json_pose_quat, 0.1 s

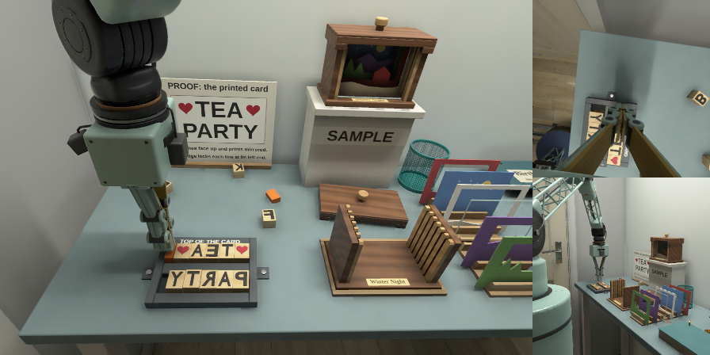R 766 -555 57, -1 0 -100, 0 -100 0, 0. Camera 618 -189 471, -6 -80 -60, -100 4 5
{"arm": {"position": [0.766, -0.555, 0.057], "rotation": [0.000, -1.000, 0.000, 0.003], "gripper": 0.000}}

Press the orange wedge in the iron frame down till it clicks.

{"arm": {"position": [0.766, -0.555, 0.053]}}
